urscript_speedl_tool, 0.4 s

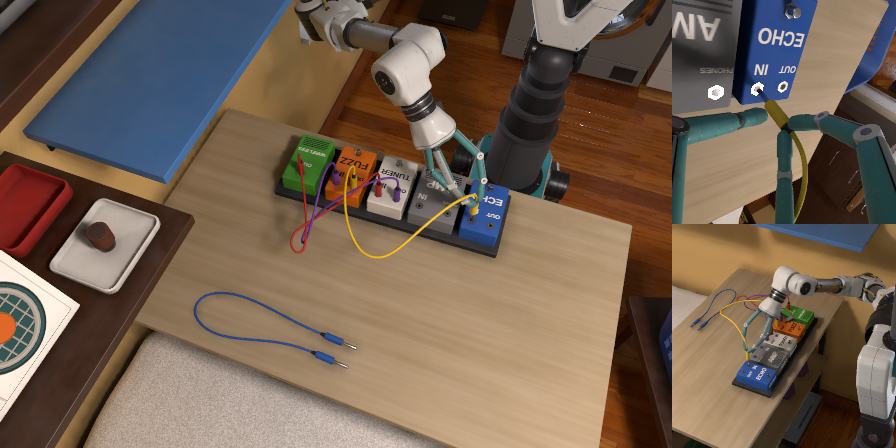R 243 927 640, 51 75 -43, 57 -67 -48, 17, tips 0 -25 200, 8 6 201, -7 5 201. Base. Camera 1842, -2 84 53, 100 2 0

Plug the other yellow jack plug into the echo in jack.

speedl(in_tool([0.004, -0.010, 0.012, 0.00, 0.00, 0.00]), a=5)
rq_move(253)
set_thumb([0.000, 0.000, 0.000])
set_index([0.000, 0.000, 0.000])
set_middle([0.000, 0.000, 0.000])
set_base([0.000, 0.000, 0.000])
